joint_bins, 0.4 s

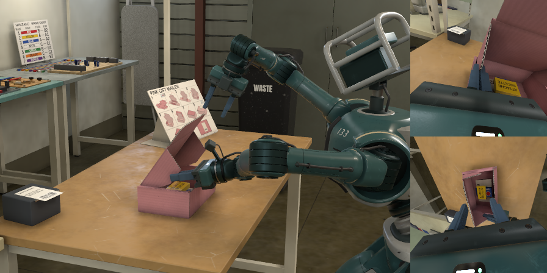R joints 123 25 -86 88 -83 101 -19, 490 -94 287, 39 -6 -92, -91 12 -40, 50. L joints 104 31 -116 114 9 -67 110, 586 66 118, 96 -16 -23, -16 -99 2, 2. Torso joints 244. Base. Camera 308 1660 660, 12 -96 -25, -99 -12 1

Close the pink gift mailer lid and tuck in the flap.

124 89 123 44 117 124 87 137 128 128 128 128 128 128 128 0 128 128 128 128
